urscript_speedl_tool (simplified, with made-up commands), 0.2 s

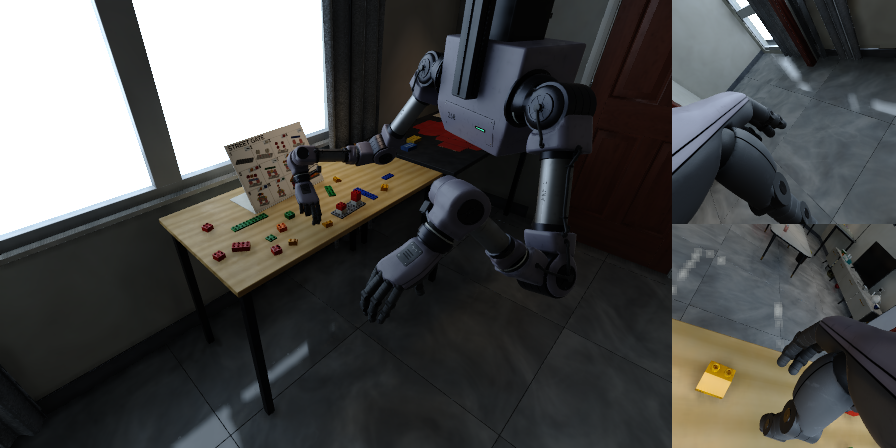R -99 729 1155, 0 100 0, 38 0 -93, 56, tips 15 12 124, 24 82 125, 5 82 125, -11 40 66, -27 38 59. L 104 502 497, 0 100 0, 94 0 34, 96, tips 15 12 123, 26 -105 124, 5 -106 125, -16 -106 122, -40 -102 103. Base. Camera 789, -1 55 83, 100 1 0

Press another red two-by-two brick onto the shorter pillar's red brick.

right: speedl(in_tool([0.000, 0.000, 0.000, 0.00, 0.00, 0.00]), a=5)
right: rq_move(107)
right: set_thumb([0.000, 0.000, 0.000])
right: set_index([0.000, 0.000, 0.000])
right: set_middle([0.000, 0.000, 0.000])
right: set_ring([0.000, 0.000, 0.000])
right: set_little([0.000, 0.000, 0.000])
left: speedl(in_tool([0.000, 0.000, 0.000, 0.00, 0.00, 0.00]), a=5)
left: rq_move(0)
left: set_thumb([0.000, 0.000, 0.000])
left: set_index([0.000, 0.000, 0.000])
left: set_middle([0.000, 0.000, 0.000])
left: set_ring([0.000, 0.000, 0.000])
left: set_little([0.000, 0.000, 0.000])
set_base([0.253, 0.017, 0.36])
